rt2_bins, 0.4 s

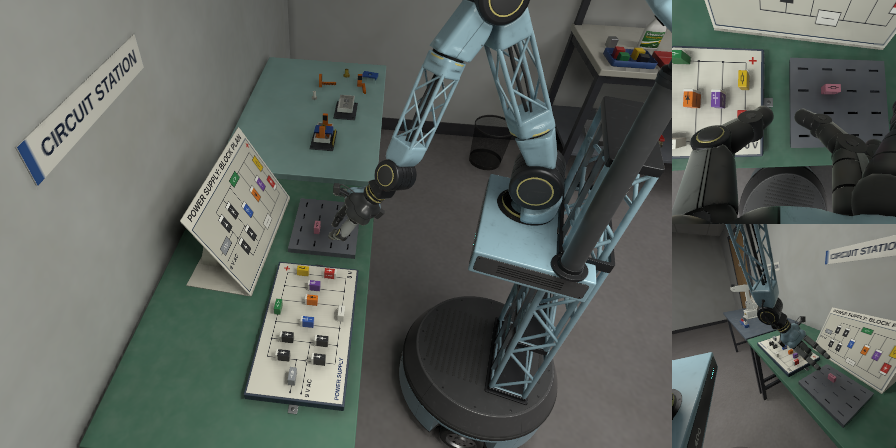R 567 199 141, 55 6 -83, 19 -98 5, 26, tips 0 -26 176, 30 125 156, 0 24 178, -30 120 161. Camera 243 1141 1127, 23 -68 -70, -94 -35 2

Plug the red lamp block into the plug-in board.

0 138 81 148 128 128 128 211 128 128 128 128 128 128 128 128 128 128 128 128
